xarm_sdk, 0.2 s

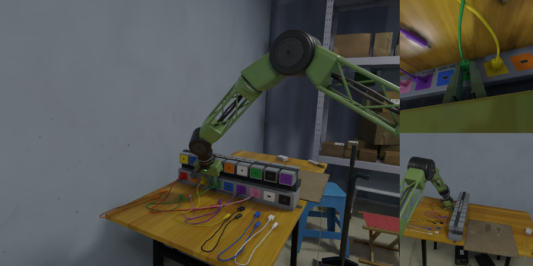R 991 -203 38, 0 -43 -90, 100 0 0, 16. Base. Camera 457 751 472, 53 -83 -18, -84 -54 1
arm.set_servo_cartesian([990.7, -203.0, 38.5, -179.8, 25.6, 90.3])
arm.set_gripper_position(127)
base.move(0.0, 0.0, 0.0)

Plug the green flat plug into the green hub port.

arm.set_servo_cartesian([990.7, -202.9, 38.5, -179.7, 25.6, 90.3])
arm.set_gripper_position(71)
